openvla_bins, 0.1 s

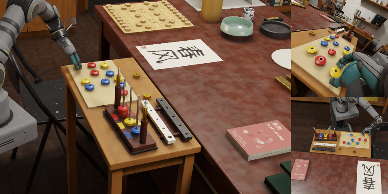R -272 -129 1910, 24 75 61, 39 51 -77, 41, tips 13 13 104, 20 66 105, 5 66 105. Base. Camera 944, 6 -85 -53

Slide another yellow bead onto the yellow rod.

128 128 128 129 128 128 98 128 128 128 128 127 128 128 127 128 128 128 128
